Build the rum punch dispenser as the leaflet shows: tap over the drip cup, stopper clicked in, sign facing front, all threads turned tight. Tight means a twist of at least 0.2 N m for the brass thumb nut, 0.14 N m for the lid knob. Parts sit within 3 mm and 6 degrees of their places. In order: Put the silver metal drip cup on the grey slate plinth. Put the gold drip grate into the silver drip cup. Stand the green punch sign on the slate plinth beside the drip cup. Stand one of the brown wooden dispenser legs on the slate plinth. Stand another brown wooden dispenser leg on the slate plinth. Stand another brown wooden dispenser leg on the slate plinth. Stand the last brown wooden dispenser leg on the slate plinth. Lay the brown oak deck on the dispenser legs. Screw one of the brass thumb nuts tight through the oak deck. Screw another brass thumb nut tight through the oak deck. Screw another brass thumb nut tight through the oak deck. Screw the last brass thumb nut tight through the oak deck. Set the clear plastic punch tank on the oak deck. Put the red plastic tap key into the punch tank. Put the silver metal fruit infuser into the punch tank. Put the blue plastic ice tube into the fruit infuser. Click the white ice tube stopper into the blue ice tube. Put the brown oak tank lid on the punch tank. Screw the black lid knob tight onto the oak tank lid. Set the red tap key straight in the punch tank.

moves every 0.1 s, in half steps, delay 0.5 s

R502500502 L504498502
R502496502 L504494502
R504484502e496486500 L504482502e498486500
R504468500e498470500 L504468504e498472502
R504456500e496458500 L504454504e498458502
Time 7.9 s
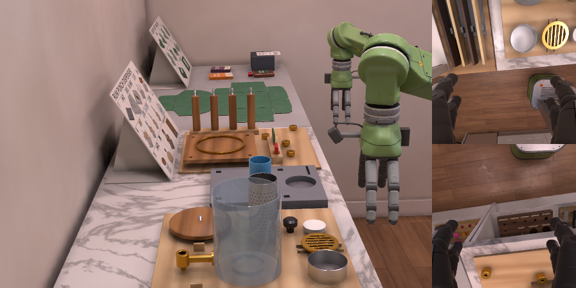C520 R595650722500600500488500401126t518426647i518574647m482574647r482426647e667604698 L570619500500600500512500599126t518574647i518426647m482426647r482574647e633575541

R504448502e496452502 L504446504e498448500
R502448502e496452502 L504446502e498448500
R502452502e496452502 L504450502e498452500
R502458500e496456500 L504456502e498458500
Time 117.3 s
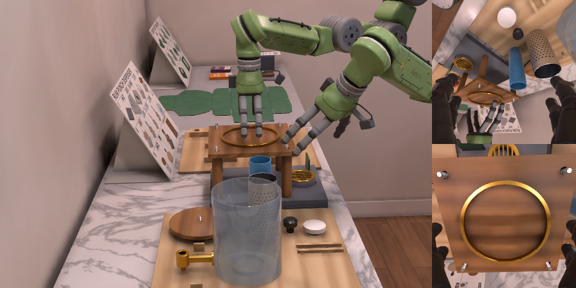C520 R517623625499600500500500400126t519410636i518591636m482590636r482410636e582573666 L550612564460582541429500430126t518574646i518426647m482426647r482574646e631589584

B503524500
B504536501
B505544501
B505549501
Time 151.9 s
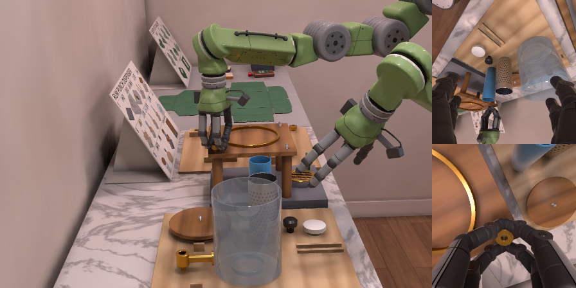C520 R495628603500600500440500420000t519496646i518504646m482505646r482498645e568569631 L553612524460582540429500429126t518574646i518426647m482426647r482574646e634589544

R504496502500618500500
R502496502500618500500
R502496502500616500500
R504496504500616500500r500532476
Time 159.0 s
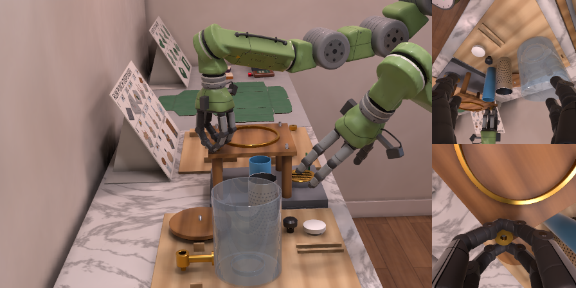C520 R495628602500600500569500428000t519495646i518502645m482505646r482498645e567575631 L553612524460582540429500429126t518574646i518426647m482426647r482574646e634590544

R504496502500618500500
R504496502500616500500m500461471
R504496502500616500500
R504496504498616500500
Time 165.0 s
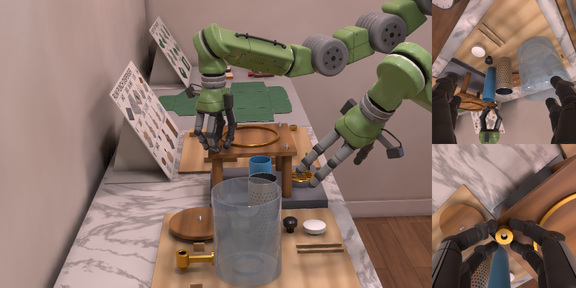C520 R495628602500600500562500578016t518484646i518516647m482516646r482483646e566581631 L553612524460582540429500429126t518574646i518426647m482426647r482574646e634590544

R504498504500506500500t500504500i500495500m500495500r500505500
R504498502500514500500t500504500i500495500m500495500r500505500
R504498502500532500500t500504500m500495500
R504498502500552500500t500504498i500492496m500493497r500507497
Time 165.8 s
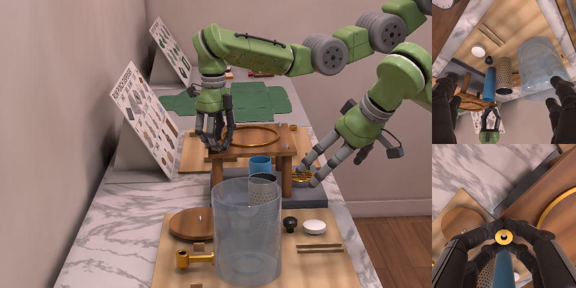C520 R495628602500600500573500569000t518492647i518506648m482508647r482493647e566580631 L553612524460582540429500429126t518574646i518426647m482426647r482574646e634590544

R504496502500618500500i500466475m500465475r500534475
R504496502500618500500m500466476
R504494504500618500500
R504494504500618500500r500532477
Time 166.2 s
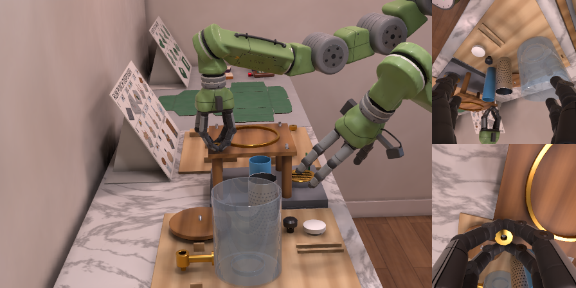C520 R495629602500600500600500506000t518495645i518503645m482506645r482496645e567579631 L553612524460582540429500429126t518574646i518426647m482426647r482574646e634590544

R504496504500618500500
R504494502500616500500
R504494502498618500500
R504496504500618502500
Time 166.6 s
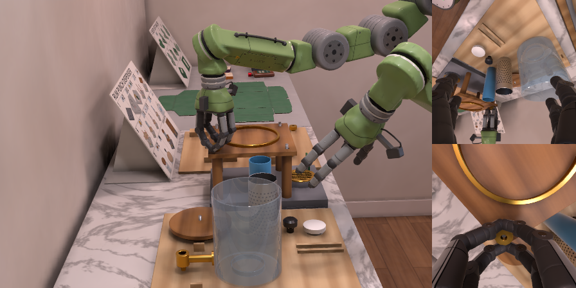C520 R495629602500600500568500427000t519495645i518501645m482505645r482498644e567576631 L553612524460582540429500429126t518574646i518426647m482426647r482574646e634589544

R504496504500618500500
R504496502500618500500
R502496502500618500500
R504496502500618500500
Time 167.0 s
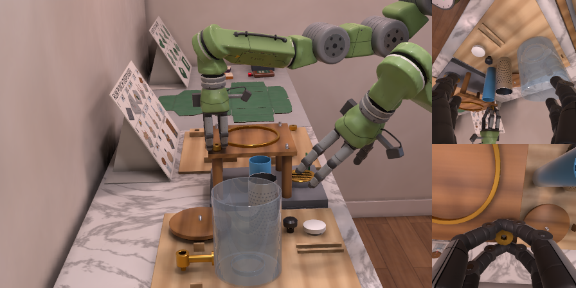C520 R495629602500600500488500401000t519494645i518501645m482506646r482499644e567572631 L553612524460582540429500429126t518574646i518426647m482426647r482574646e634589544

R504494502498618500500r500530478
R504496504500614500500t500523486i500470479m500467477r500527481
R504496504500596500500t500519490i500477485m500473483r500521487
R504496502500572500500t500520489i500475484m500470481r500522486
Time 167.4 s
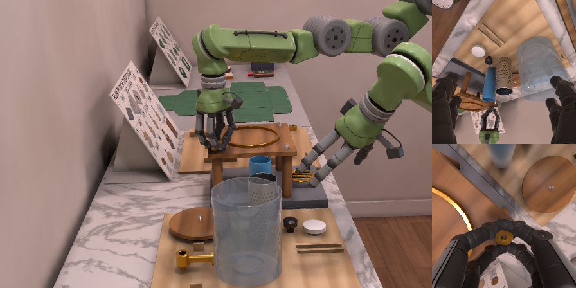C520 R495629602500600500411500455000t519494645i518501645m482506646r482499644e568566631 L553612524460582540429500429126t518574646i518426647m482426647r482574646e634589544

R504496504500542500500t500523487i500472481m500466478r500525483
Rt500526484i500469477m500463474r500527480
Rt500528483i500468476m500461473r500528479
hold
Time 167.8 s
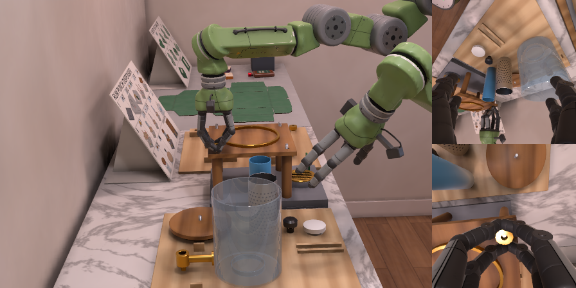C520 R495628602500600500404500529000t519492646i518501645m482509647r482500643e567561631 L553612524460582540429500429126t518574646i518426647m482426647r482574646e634589544

Rr500528479
hold
R504496504500498502500t500524486i500473480m500465477r500524483
R504496504500496502500t500509494i500491493m500483490r500506495
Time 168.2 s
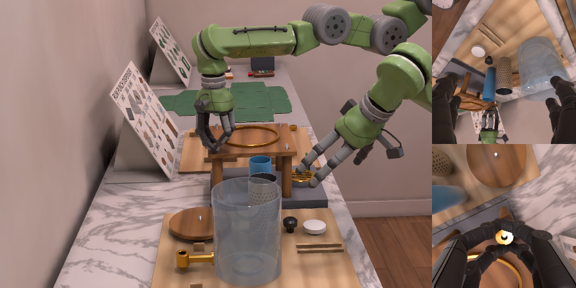C520 R495628602500600500408500540000t519492646i518501644m482509647r482501643e568561631 L553612524460582540429500429126t518574646i518426647m482426647r482574646e634590544

R504496504500484500500t500491499i500515501m500506498r500483502
R502496502500464500500t499484501i500524503m500515500r500475504
R502494502500442500500t500486501i500525504m500514500r500475505
R504496502500422500500t500491501i500525504r500476505
R506500504500412500500i500509501r500491501
R504500504500408500500i500501500r500498500
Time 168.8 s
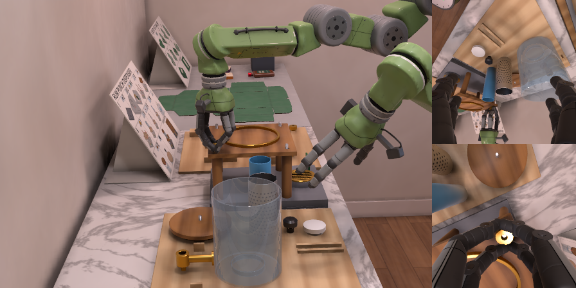C520 R495629602500600500406500534000t519489646i518501643m482511646r482500642e568562631 L553612524460582540429500429126t518574646i518426647m482426647r482574646e634590544

R502500504500408500500
R498500506500408500500
R492500508500408500500r500501500
R486500508500408500500
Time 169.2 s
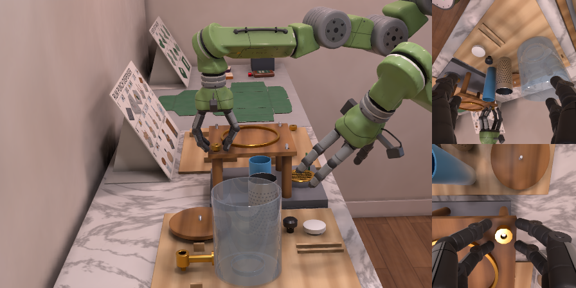C520 R495628602500600500402500481036t519475647i518527647m482524646r482474647e568564631 L553611524460582540429500429126t518574646i518426647m482426647r482574646e634590544

R486500506500416500500
R488498502500430500500
R492498498498454500500
R498498500498478502500
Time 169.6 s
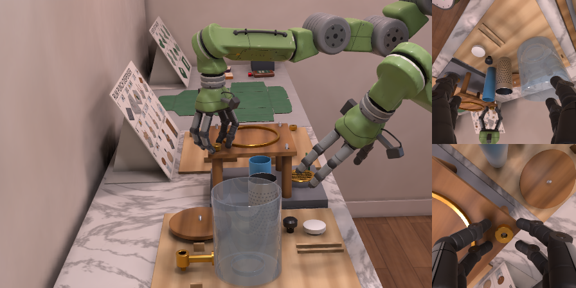C520 R494628603500600500436500423034t519475647i518525647m482524646r482475647e567567632 L553612524460582540429500429126t518574646i518426647m482426647r482574646e634590544

R504498502500494502500
hold
hold
Rt500505500i500494500m500496500r500505500
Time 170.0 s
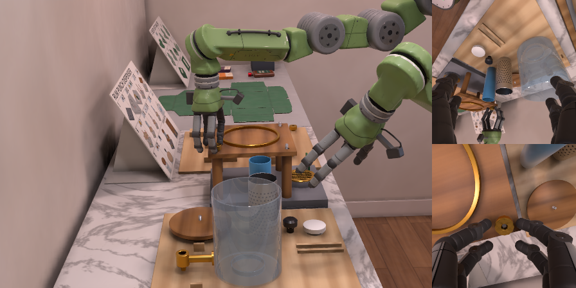C520 R491629603500600500482500402034t519475647i518525647m482524646r482475647e563566631 L553612524460582540429500429126t518574646i518426647m482426647r482574646e634590544

hold
R504498502500500498500t500505500i500494500m500496500r500505500
Rt500505500i500494500m500496500r500505500
Rt500505500i500494500m500496500r500505500
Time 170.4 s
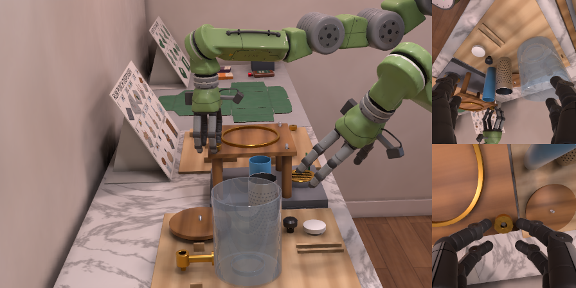C520 R491628603500600500484500401034t519475647i518525647m482524646r482475647e564566631 L553611524460582540429500429126t518574646i518426647m482426647r482574646e634590544

Rt500500499i500499500m500496501r500505500
Rt500500499i500499499m500496500r500505500
Rm500495500r500505500
Rm500494500r500506500
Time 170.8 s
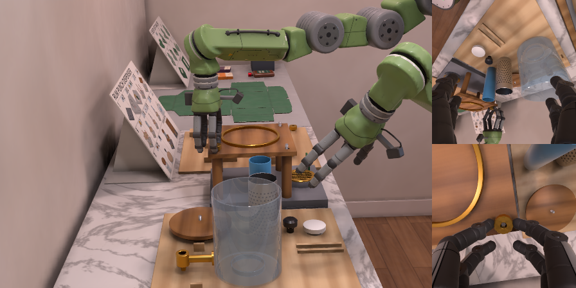C520 R491629603501600500484500401022t519481647i518519647m482519646r482481647e563565631 L553612524460582540429500429126t518574646i518426647m482426647r482574646e634590544

Rm500495500r500506500
Rm500495500r500506500
Rm500494500r500506500
Rm500494500
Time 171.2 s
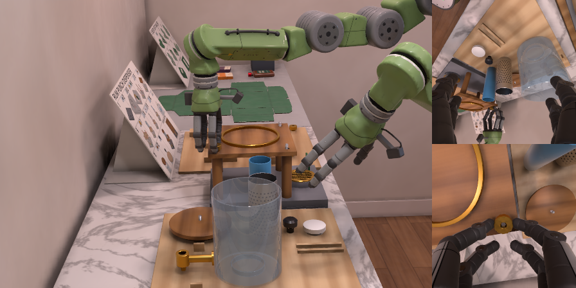C520 R491629603501600500484500401023t519480647i518519647m482515647r482486647e563565631 L553612524460582540429500429126t518574646i518426647m482426647r482574646e634590544

R504498504500502500500m500497500r500501500
R506498506500514500500t500513495i500480492m500483490r500518490
R506498508500528502500t500526488i500464480m500467477r500534476
R506498510500538500500t500533481i500454469m500458465r500543464
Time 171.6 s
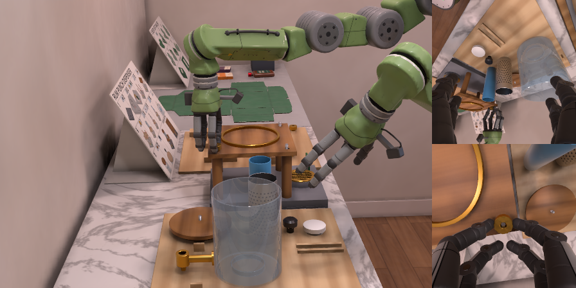C520 R491629603501600500484500401023t519480647i518519647m482509647r482493647e563565631 L553612524460582540429500429126t518574646i518426647m482426647r482574646e634590544

R506496510500542500500m500460467
R506496510500540500500
R506496508500536500500
R506496506500522500500m500460468
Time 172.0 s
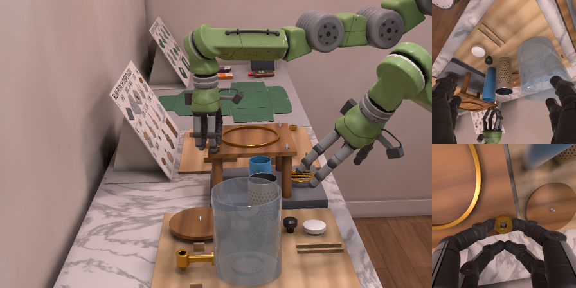C520 R491629603500600500474500403019t518482646i518517646m482506646r482495646e564566631 L553612524460582540429500429126t518574646i518426647m482426647r482574646e634590544

hold
R504496504
hold
Rt501524488i500464480m500468478r500534476
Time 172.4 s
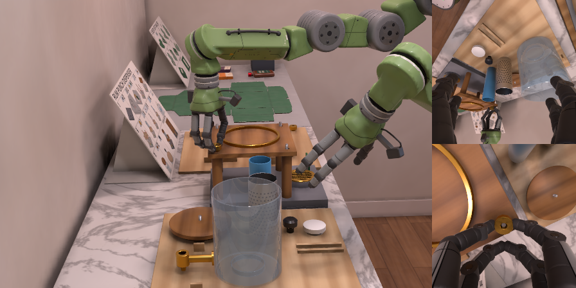C520 R491629605500600500448500414018t517483645i518517646m482505645r482496646e564565632 L553612524460582540429500429126t518574646i518426647m482426647r482574646e634590544

Rt500509497i500486495m500488494r500513494
R504498504t500499500i500500501m500500501r500499500
Rt500499500i500501500m500501500
R504498504t501499500i500501500m500501500r500499500
Rt500498499i500501499m500502499r500499499
Rt501494500i500505500m500507500r500494500e500520502
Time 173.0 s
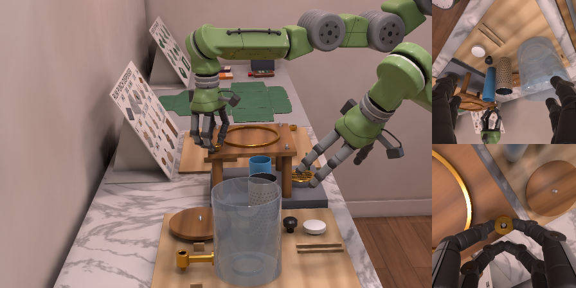C520 R491629605500600500446500416019t517482646i518518646m482506645r482496646e564565632 L553612524460582540429500429126t518574646i518426647m482426647r482574646e634589544

R504490504t501487500i500511499m500518500r500482500
R504480504t501489501i500512500m500519501r500479501
R504470502t500494501i500506500
R506466504t500501500i500501500r500491500
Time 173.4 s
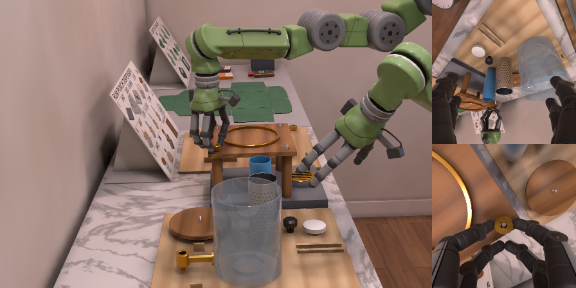C520 R491629605500600500446500416025t517479646i518521647m482508646r482493646e564565632 L553612524460582540429500429126t518574646i518426647m482426647r482574646e634590544

R512472516500498500500t500503500i500498500m500503500
R517482530500494500500
R527490552500488500500m500501500
R535492569500480500500
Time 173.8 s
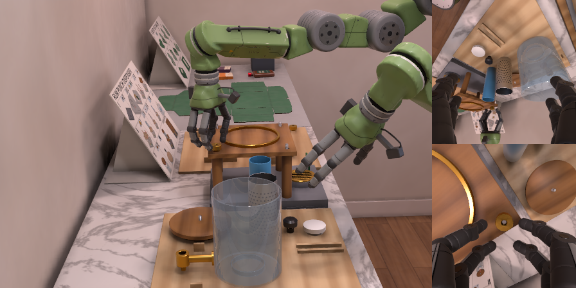C520 R491625605500600500445500416047t518468646i518531647m482526647r482475647e564564632 L553612524460582540429500429126t518574646i518426647m482426647r482574646e634590544

R546496587500474500500
R550500601500470498500
R554504607500468498500
R554506607500468498500
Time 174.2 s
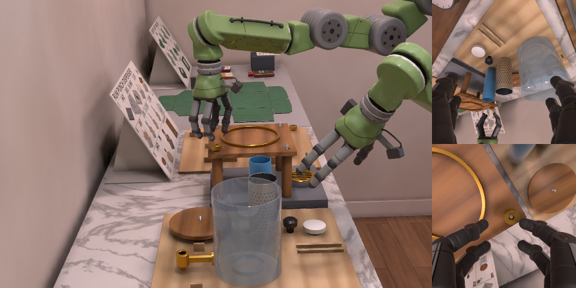C520 R494621611500600500449500414042t518471646i518529647m482529647r482471647e568566636 L553612524460582541429500429126t518574646i518426647m482426647r482574646e634589544

R554510605500468498500
R552512605500468498500
R552516605500468498500e545520543
R552518605500468498500
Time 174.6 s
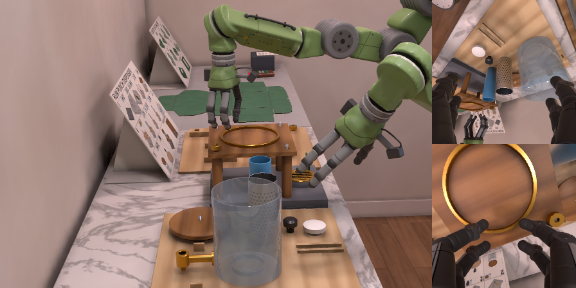C520 R504621631499600500469499405042t518471646i518529647m482529647r482471647e579575647 L553611524460582540429500429126t518574646i518426647m482426647r482574646e634589544

R552518605502468498500
R554520603502470498500
R552522603500470498500
R552526601500470500500
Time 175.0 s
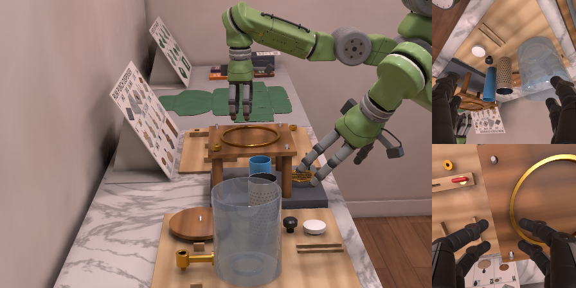C520 R515623653500600499492499400042t518471646i518529647m482529647r482471647e590581657 L553611524460582540429500429126t518574646i518426647m482426647r482574646e634589544

R552528601502470500500
R552528601502470500500
R552530599502470500500
R552532599502470500500e523520528 Le498502500
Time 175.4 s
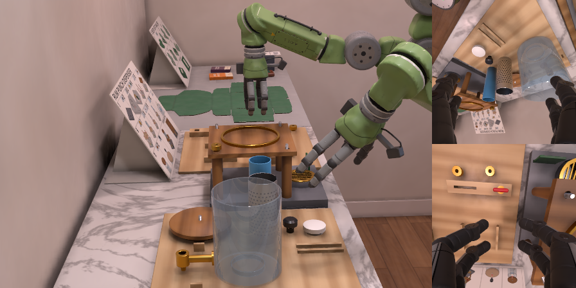C520 R528628678500600499518499402042t518471646i518529647m482529647r482471647e599587665 L553611524460582540429500429126t518574646i518426647m482426647r482574646e634589544

R552534599502472500500
R550536597502472500500
R548538593502472500500
R546536589502474500500
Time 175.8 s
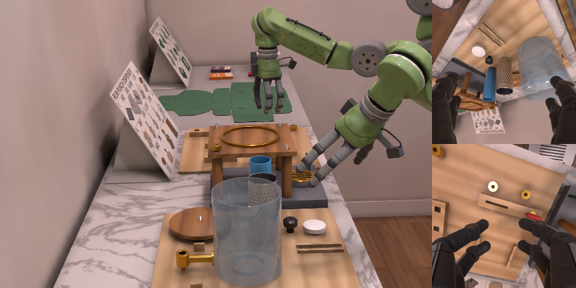C520 R537634697500600499537499407042t518471646i518529647m482529647r482471647e606594672 L553611524460582540429500429126t518574646i518426647m482426647r482574646e634589544

R539534577502476500500
R533530565502480500500
R529524551502484502500
R523518540502488502500
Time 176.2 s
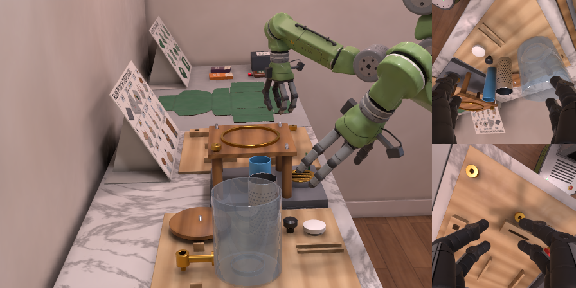C520 R548642718500600499555499417042t518471646i518529647m482529647r482471647e610600678 L553611524460582540429500429126t518574646i518426647m482426647r482574646e634589544

R516512526502492500500
R510506516
R506504506500498500500
hold
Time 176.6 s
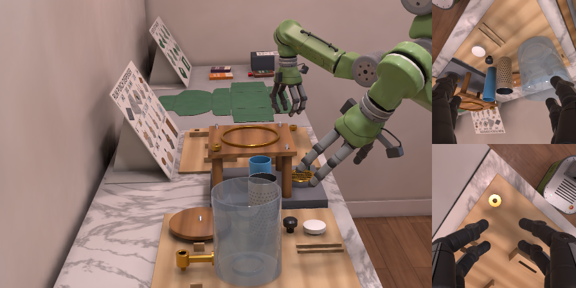C520 R556649734500600499568499427042t518471646i518529647m482529647r482471647e611604684 L553611525460582540429500429126t518574646i518426647m482426647r482574646e634589544

hold
hold
hold
hold
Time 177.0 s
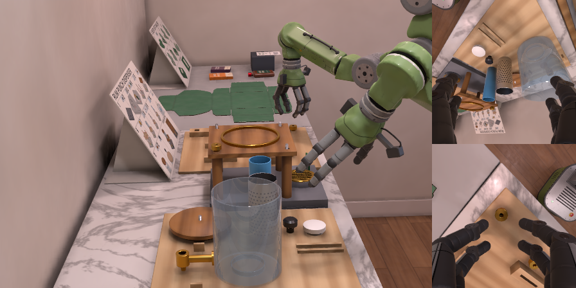C520 R557651737500600499571499429042t518471646i518529647m482529647r482471647e611606685 L553611524460582540429500429126t518574646i518426647m482426647r482574646e634589544

R500498496
R500500496
hold
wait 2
R500506500e500494498
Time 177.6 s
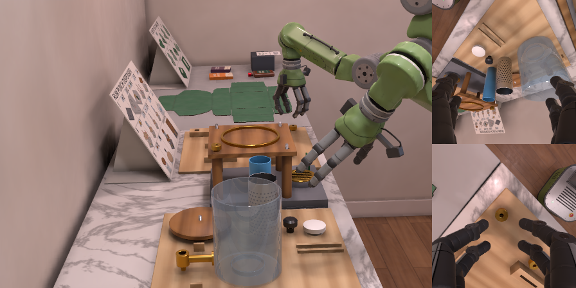C520 R557651736500600499570499429042t518471646i518529647m482529647r482471647e611606685 L553611524460582540429500429126t518574646i518426647m482426647r482574646e634589544

R500516500
R498532500502500500500
R496546502
R498546502
R500540500
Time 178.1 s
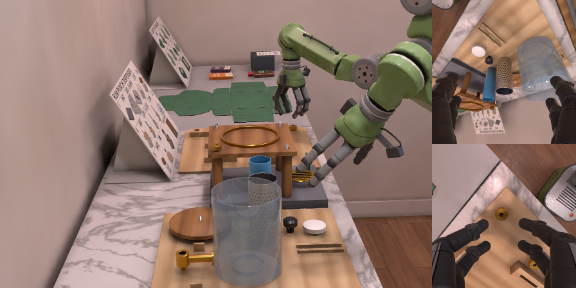C520 R557652736500600499570499429042t518471646i518529647m482529647r482471647e611605685 L553611524460582540429500429126t518574646i518426647m482426647r482574646e634589544

R502526500
R502514500
R502506498
hold
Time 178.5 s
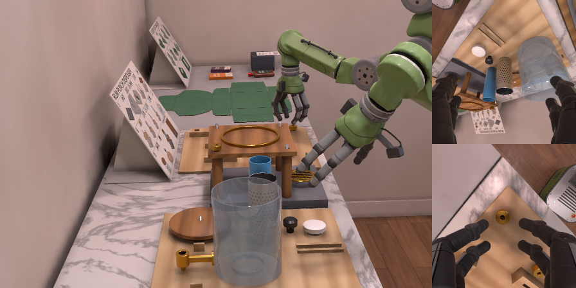C520 R556659737501600500571500429042t518471646i518529647m482529647r482471647e611608685 L553611524460582540429500429126t518574646i518426647m482426647r482574646e634589544

hold
R502498500
Rt500502500i500497500m500497500r500503500
Rt500508500i500492500m500492500r500508500
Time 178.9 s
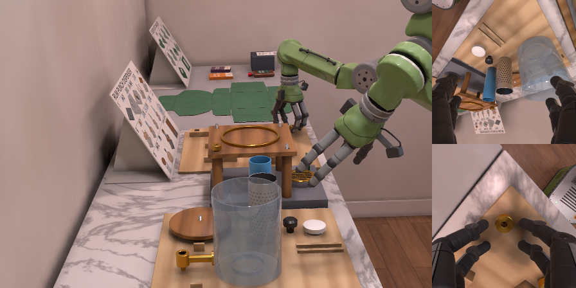C520 R555665737500600500570500429042t518471646i518529647m482529647r482471647e611610684 L553611524460582540429500429126t518574646i518426647m482426647r482574646e634589544

Rt500512500i500488500m500488500r500512500
Rt500511500i500489500m500489500r500511500
Rt500505498i500491497m500491497r500509497
Rt500511495i500481492m500483493r500517493
Rt500520490i500470485m500474486r500526486
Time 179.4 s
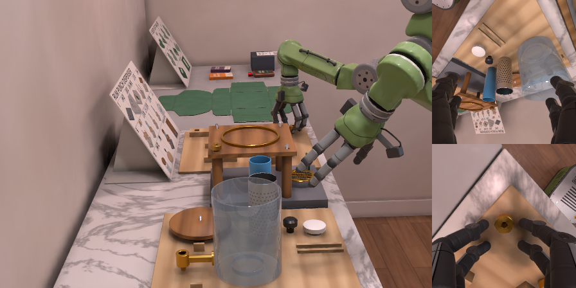C520 R555665737500600500570500429037t518474646i518527647m482526647r482474647e612610684 L553611524460582540429500429126t518574646i518426647m482426647r482574646e634589544

Rt500522490i500470485m500477488r500523488
Rt500523490i500469485m500482491r500518491
R502492500r500517492
R502486500
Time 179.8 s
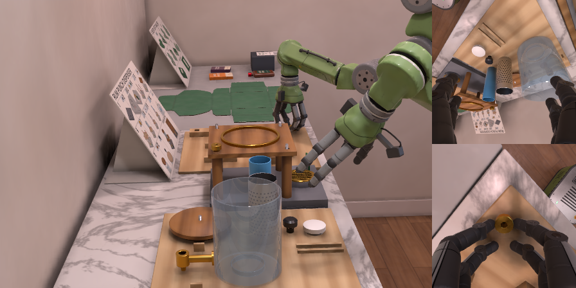C520 R555665737500600500570500429022t518481646i518518646m482508642r482491642e612610684 L553611524460582540429500429126t518574646i518426647m482426647r482574646e634589544

R504476498r500517491
R502470498
R502464500
R502464500
